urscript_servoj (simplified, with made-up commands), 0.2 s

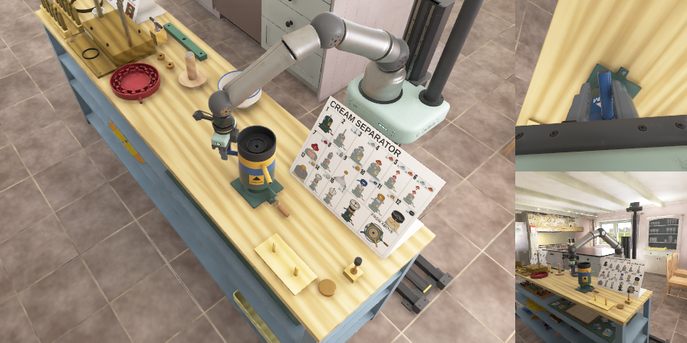R joints 5 51 -9 70 8 60 40, 677 -111 964, 0 0 -100, -82 -58 0, 27. Torso joints 578. Base. Camera 1159 660 2049, -38 -47 -80, -78 62 0
servoj([0.0852, 0.8921, -0.1554, 1.2198, 0.1393, 1.0434, 0.7011])
rq_move(192)
set_torso([0.578])
set_base([0.000, 0.000, 0.0000])

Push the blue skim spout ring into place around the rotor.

servoj([0.0867, 0.9028, -0.1395, 1.1969, 0.1250, 1.0537, 0.6492])
set_base([0.000, 0.000, -0.0001])
